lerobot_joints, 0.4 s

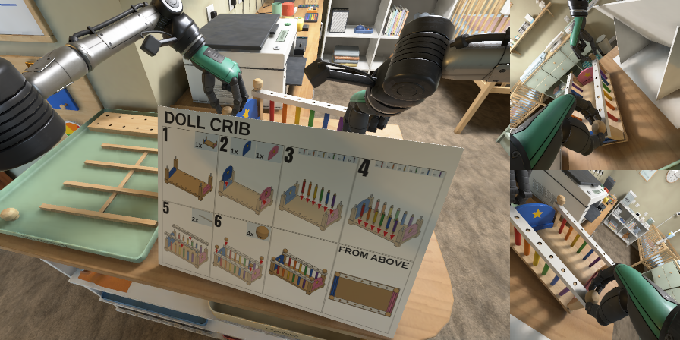R joints 123 38 -110 109 69 -69 78, 558 -86 156, -1 0 -100, 100 -3 -1, 19, tips 15 29 124, 24 63 124, 7 64 124, -10 41 58, -21 39 53. L joints 102 30 -83 44 121 -86 -78, 644 191 158, 2 -1 -100, 2 100 -1, 20, tips 15 -29 124, 23 -64 126, 6 -64 126, -10 -43 56, -22 -42 51. Torso joints 187. Base. Head 11 34. Camera 171 17 454, 68 16 -71, 19 -98 -4
{"right_j1.pos": 123.5, "right_j2.pos": 38.5, "right_j3.pos": -109.6, "right_j4.pos": 108.8, "right_j5.pos": 68.6, "right_j6.pos": -68.8, "right_j7.pos": 78.0, "right_grip.pos": 20, "right_thumb_x.pos": 15.4, "right_thumb_y.pos": 29.4, "right_thumb_z.pos": 123.8, "right_index_x.pos": 23.9, "right_index_y.pos": 63.0, "right_index_z.pos": 124.3, "right_middle_x.pos": 7.0, "right_middle_y.pos": 64.0, "right_middle_z.pos": 124.2, "right_ring_x.pos": -9.8, "right_ring_y.pos": 40.6, "right_ring_z.pos": 58.0, "right_little_x.pos": -21.2, "right_little_y.pos": 39.5, "right_little_z.pos": 52.7, "left_j1.pos": 101.8, "left_j2.pos": 30.3, "left_j3.pos": -83.2, "left_j4.pos": 43.9, "left_j5.pos": 121.4, "left_j6.pos": -86.0, "left_j7.pos": -77.8, "left_grip.pos": 21, "left_thumb_x.pos": 15.1, "left_thumb_y.pos": -28.6, "left_thumb_z.pos": 124.1, "left_index_x.pos": 23.2, "left_index_y.pos": -64.2, "left_index_z.pos": 125.6, "left_middle_x.pos": 6.2, "left_middle_y.pos": -63.9, "left_middle_z.pos": 125.5, "left_ring_x.pos": -10.1, "left_ring_y.pos": -43.5, "left_ring_z.pos": 55.6, "left_little_x.pos": -22.0, "left_little_y.pos": -41.8, "left_little_z.pos": 50.6, "t1.pos": 187.4, "forward.pos": 0.0, "left.pos": 0.0, "turn_left.pos": 0.0, "pan.pos": 11.4, "tilt.pos": 34.3}

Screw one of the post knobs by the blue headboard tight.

{"right_j1.pos": 123.2, "right_j2.pos": 34.5, "right_j3.pos": -109.3, "right_j4.pos": 106.8, "right_j5.pos": 68.3, "right_j6.pos": -76.0, "right_j7.pos": 89.4, "right_grip.pos": 4, "right_thumb_x.pos": 18.4, "right_thumb_y.pos": 62.4, "right_thumb_z.pos": 109.9, "right_index_x.pos": 20.9, "right_index_y.pos": 49.0, "right_index_z.pos": 119.4, "right_middle_x.pos": 5.4, "right_middle_y.pos": 50.0, "right_middle_z.pos": 118.2, "right_ring_x.pos": -9.8, "right_ring_y.pos": 41.6, "right_ring_z.pos": 56.0, "right_little_x.pos": -20.7, "right_little_y.pos": 40.1, "right_little_z.pos": 52.1, "left_j1.pos": 101.8, "left_j2.pos": 30.3, "left_j3.pos": -83.2, "left_j4.pos": 43.8, "left_j5.pos": 121.3, "left_j6.pos": -86.1, "left_j7.pos": -77.8, "left_grip.pos": 6, "left_thumb_x.pos": 17.1, "left_thumb_y.pos": -41.6, "left_thumb_z.pos": 120.1, "left_index_x.pos": 22.2, "left_index_y.pos": -56.2, "left_index_z.pos": 122.6, "left_middle_x.pos": 6.3, "left_middle_y.pos": -58.9, "left_middle_z.pos": 123.5, "left_ring_x.pos": -10.4, "left_ring_y.pos": -43.0, "left_ring_z.pos": 55.7, "left_little_x.pos": -21.5, "left_little_y.pos": -41.6, "left_little_z.pos": 50.9, "t1.pos": 187.4, "forward.pos": 0.1, "left.pos": -0.1, "turn_left.pos": 0.0, "pan.pos": 11.4, "tilt.pos": 34.3}
